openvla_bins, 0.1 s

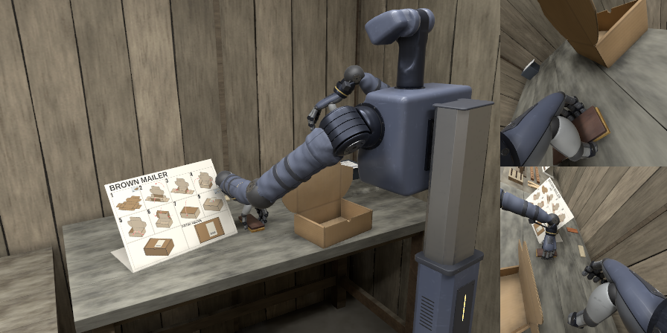R 285 -150 1659, 4 95 30, -95 -5 29, 76, tips 15 1 124, 21 92 126, 4 92 125, -13 93 122, -27 91 109. L 20 223 1672, 5 95 30, -91 17 -37, 54, tips 15 -8 124, 21 -78 125, 4 -77 125, -13 -75 121, -28 -90 109. Base. Camera 1522, -4 -95 -30

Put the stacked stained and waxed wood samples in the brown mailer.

128 128 128 128 128 128 202 128 128 128 128 128 128 128 128 128 128 128 128 128 128 128 128 128 128 128 128 128 136 128 127 128 128 128 128 127 125 128 129 129 128 128 128 128 128 128 128
